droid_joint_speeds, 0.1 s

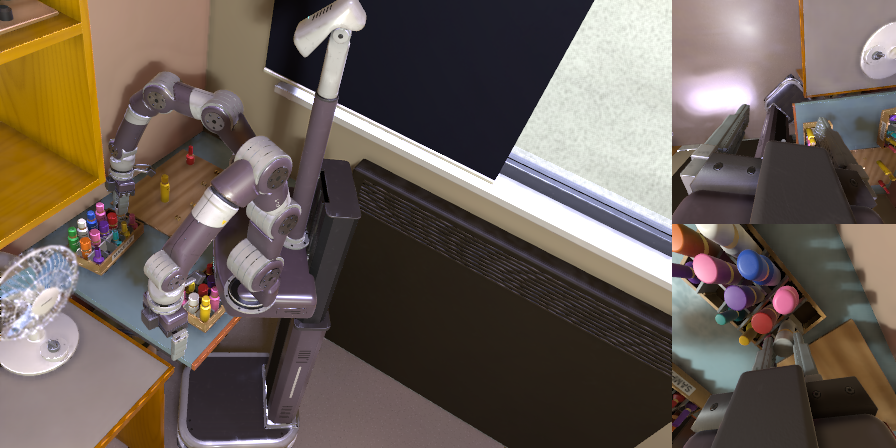R joints 22 39 38 81 21 22 -70, 444 -310 107, 7 12 -99, 48 -87 -8, 28. L joints 37 -10 17 130 0 42 -2, 252 332 355, 1 0 -100, 59 -81 0, 94. Torso joints 840. Base. Camera 191 1021 1426, -24 -69 -69, -97 12 21

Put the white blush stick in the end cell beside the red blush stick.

[0.00, 0.07, 0.02, -0.06, 0.03, -0.02, -0.03, 0.77, 0.00, -0.01, 0.00, 0.00, 0.00, 0.00, 0.01, 0.00, 0.000, 0.000, 0.000, 0.00]
